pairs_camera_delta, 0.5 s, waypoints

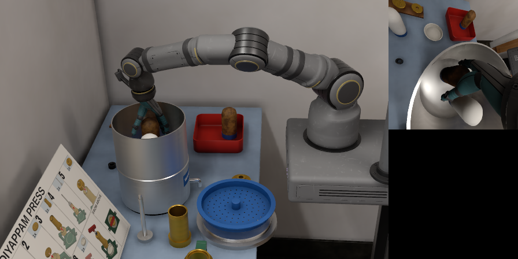R -144 7 1602, -38 89 26, 78 16 60, 81, tips 9 11 107, 21 112 90, 3 115 97. Base. Camera 1780, -5 -85 -53

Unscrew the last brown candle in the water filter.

position x=+0 y=+0 z=+0 rotation rx=-0.1 ry=-0.2 rz=-0.1 grip=-21 thumb thumb_x=+2 thumb_y=+18 thumb_z=-1 index index_x=-2 index_y=-14 index_z=+10 middle middle_x=+0 middle_y=-20 middle_z=+9 | base forward=+0 left=+0 turn_left=+0.0
